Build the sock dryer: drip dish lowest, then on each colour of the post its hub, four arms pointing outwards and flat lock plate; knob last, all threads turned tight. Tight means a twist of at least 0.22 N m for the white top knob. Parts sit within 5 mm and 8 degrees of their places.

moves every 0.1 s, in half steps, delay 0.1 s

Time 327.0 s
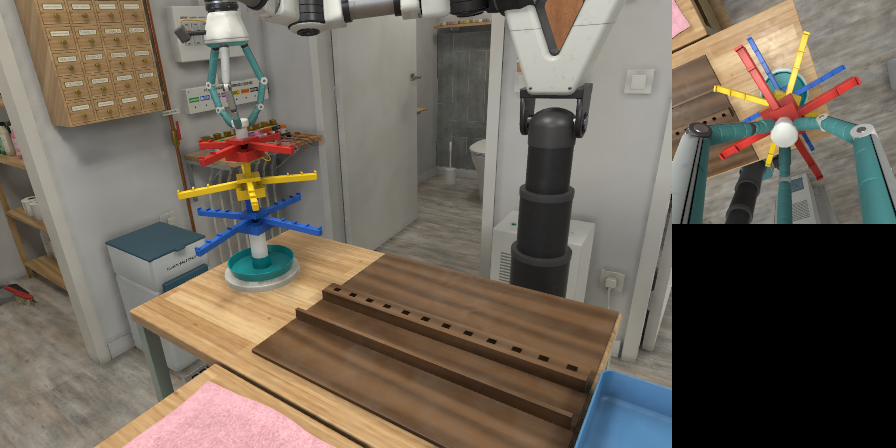C522 R443535479500600500520500598026t500481697i517510698m483511698e479482558

R506496499500648500500
R506496499500648500500
R506496499500648500500
R506496499500648500500
R506496499502648501500
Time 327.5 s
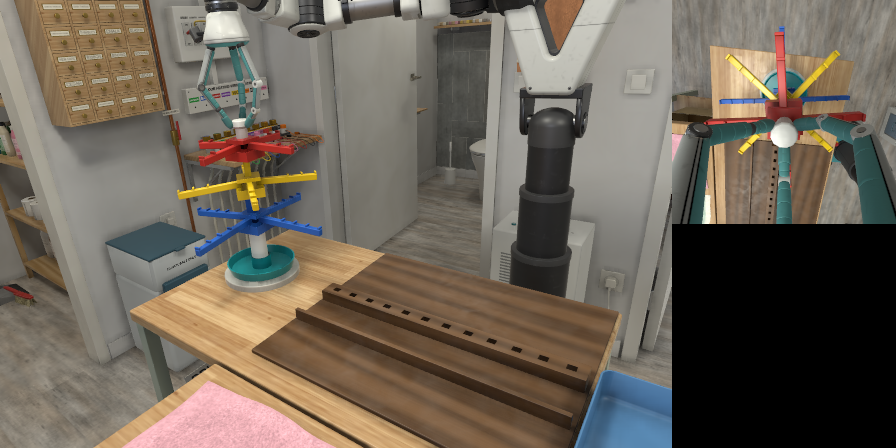C522 R443535479500600500593500537026t500481697i517510698m483511698e479483558

R506496499502648501500e500498500
R505496497500648500500
R504496498500648500500
R504496498500648500500
R504496498500648500500
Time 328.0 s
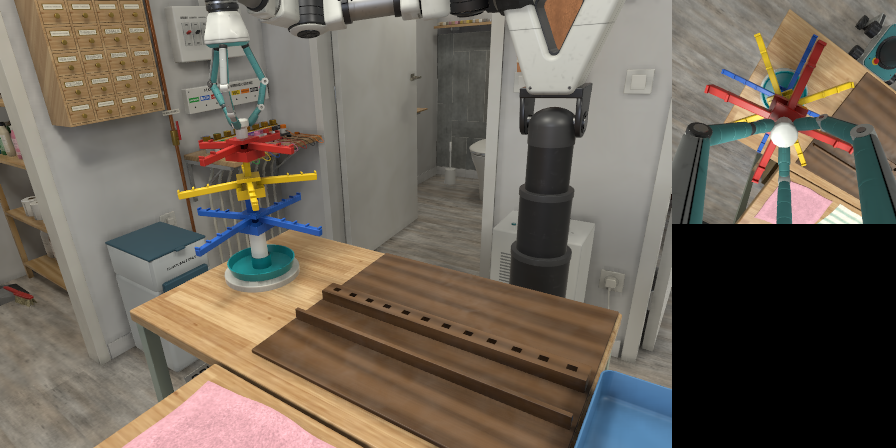C522 R443535479500600500576500435026t500481698i517510698m483510698e479483558

R504496498500648500500
R504496498500640500500
R504496498502600501500
R504496498502554501500
hold
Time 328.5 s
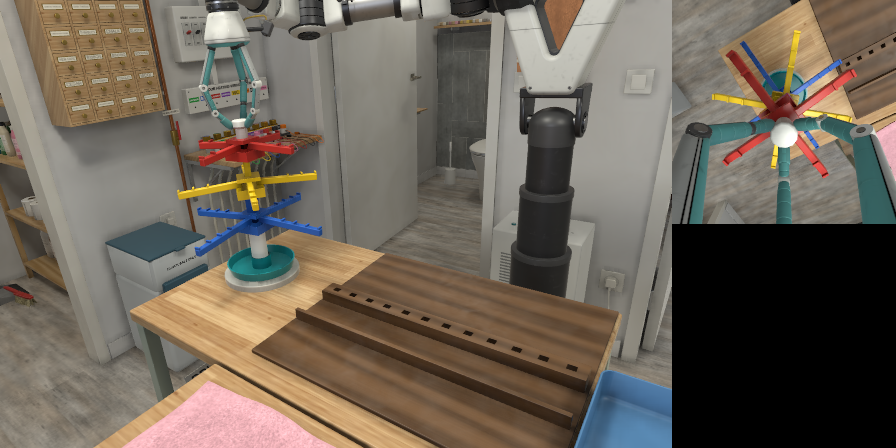C522 R443535479500600500481500402026t500481698i517509698m482510698e479485557

hold
R503496500
Rt500523492i469485487m531480486
R503496500500494500500t500508498i489495497m511493497
R503496500500482500500t500499500i501500500m499500500
R503496500500442500500t500499500i501501500m499501500
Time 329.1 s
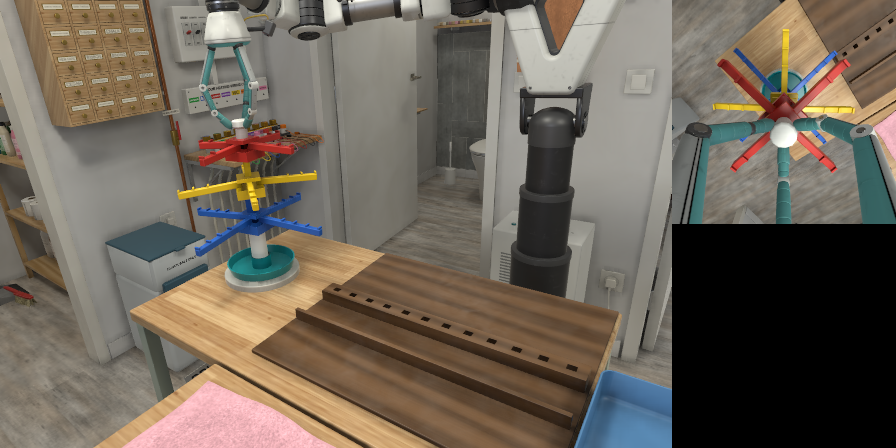C522 R443535479500600500478500402028t500480698i517510698m481510699e479485557

R503498500500400500500t500499500i501501500m499501500
R502498501500368500500t500499500i502501500m499502500
R502498501500356500500t500496500i506503500m496503500
R503496500500352500500t500493500i507503500m495504500
R504496501500350500500t500494501i505503501e501492506
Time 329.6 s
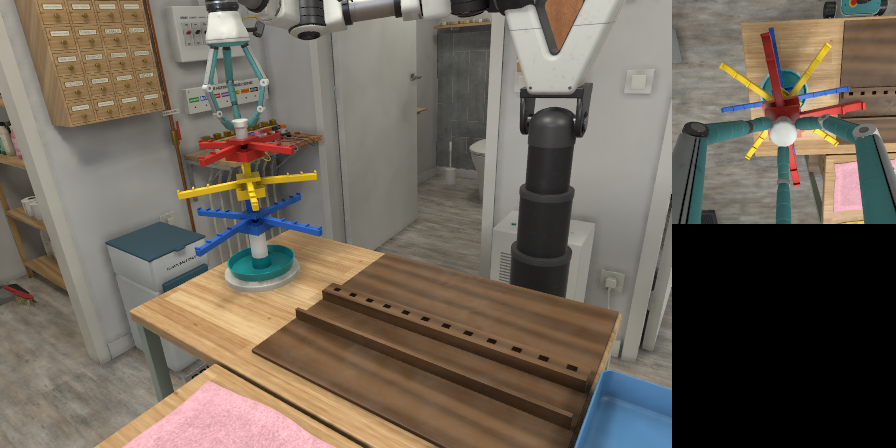C522 R443535479500600500554500416038t500475698i521513698m478512699e479484558

R504496501500350500500t500497501i503501501m498502501
R504496501500350500500
R504498501500352500500
R503498500500352500500
R503498500500352500500
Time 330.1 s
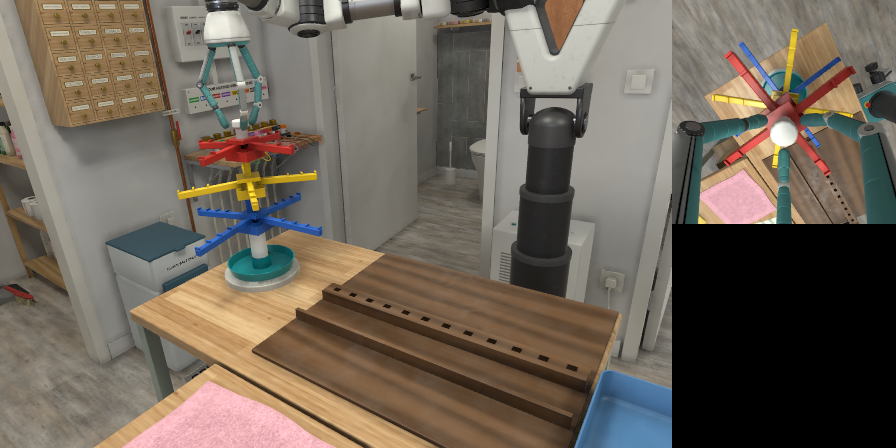C522 R443535479500600500600500499047t500470699i526515699m474515700e479483558

R504496501500350500500
R504496501500350500500
R504496501500350500500
R504496501500352500500
R503498500500352500500
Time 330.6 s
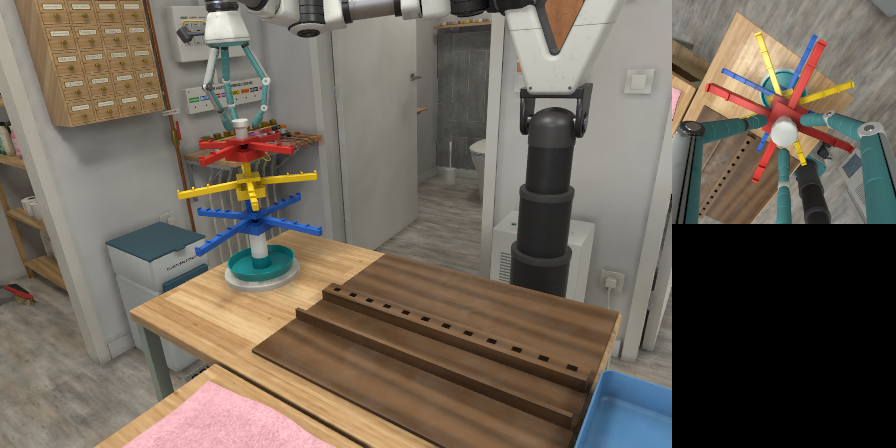C522 R443535479500600501546499589046t500470699i526515699m474515700e479483558

R503498500500352500500
R503498500498352499500e501492506
R504496501498350499500
R504496501500350500500
R504496501500350500500
